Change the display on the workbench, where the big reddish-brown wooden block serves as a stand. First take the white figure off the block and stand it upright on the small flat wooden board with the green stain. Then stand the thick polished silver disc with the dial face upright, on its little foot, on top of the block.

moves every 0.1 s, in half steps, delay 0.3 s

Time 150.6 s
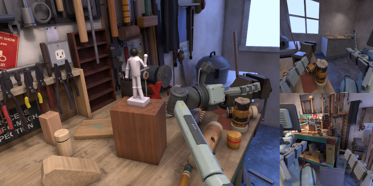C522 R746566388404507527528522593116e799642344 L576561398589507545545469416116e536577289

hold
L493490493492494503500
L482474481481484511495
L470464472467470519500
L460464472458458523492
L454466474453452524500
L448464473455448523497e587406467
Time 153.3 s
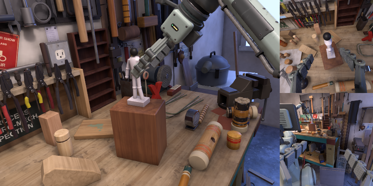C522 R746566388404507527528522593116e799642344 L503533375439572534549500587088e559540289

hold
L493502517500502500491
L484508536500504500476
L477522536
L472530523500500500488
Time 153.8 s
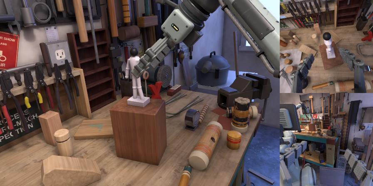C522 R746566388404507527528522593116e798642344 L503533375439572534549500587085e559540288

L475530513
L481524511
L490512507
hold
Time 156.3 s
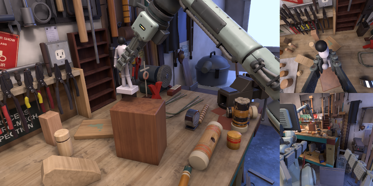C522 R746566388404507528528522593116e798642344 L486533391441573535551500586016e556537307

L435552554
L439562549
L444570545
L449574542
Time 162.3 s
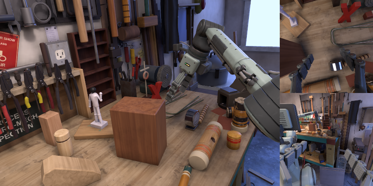C522 R746566388404507527528522593116e799642344 L531571416464589527561501579090e554539317

L524508492
hold
hold
hold
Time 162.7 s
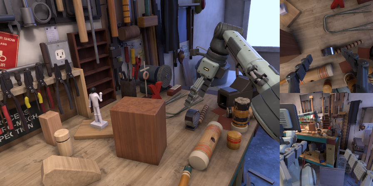C522 R746566388404507527528522593116e799642344 L545575411470592524564501577094e555538314

L495526506502496499500
L490554510502492499497
L487566509
L487562509500496500496
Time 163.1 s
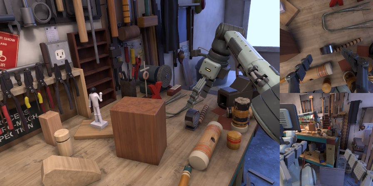C522 R746566388404507527528522593116e799642344 L546575411471593524564501576094e555538314

L489550508
L492540506
L495520504
hold
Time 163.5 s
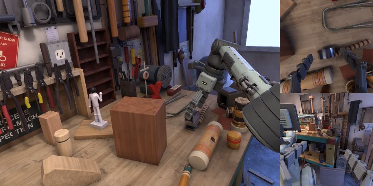C522 R746566388404507527528522593116e799642344 L544588413470593523561500579090e552541315

hold
L500500500500500500464
hold
hold
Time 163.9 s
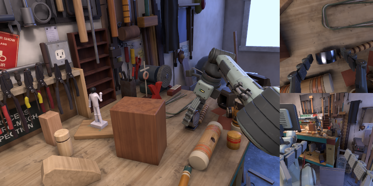C522 R746566388404507527528522593116e799642344 L543593414470593523561500579090e550543315

hold
hold
hold
hold
hold
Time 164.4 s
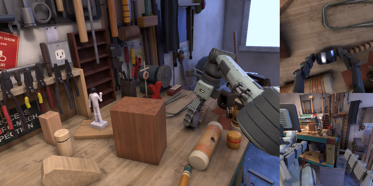C522 R746566388404507527528522593116e799642344 L543593414470593523561500580077e550543315

hold
hold
L505472496
L508440494e510488497
L503412488
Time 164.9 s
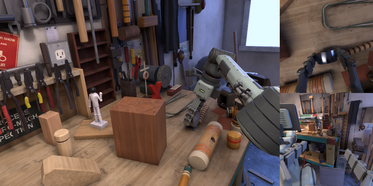C522 R746566388404507527528522593116e799642344 L543593414470593523561500579065e550543315

L493402480
L481398474
L472400468
L464402467
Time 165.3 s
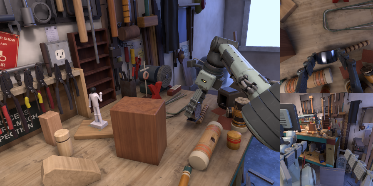C522 R746566388404507527528522593116e799642344 L544585413470593523561500579065e552540315

L457408464500498500500
L449418460
L437428457
L423448452
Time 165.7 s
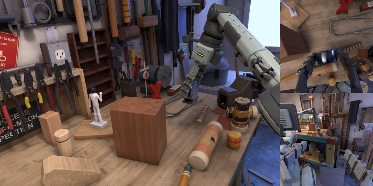C522 R746566388404507527528522593116e799642344 L538560406471593523561499579065e557536313

L414468449
L408486451500498503500
L409498452e479520498
L416508459e477522499
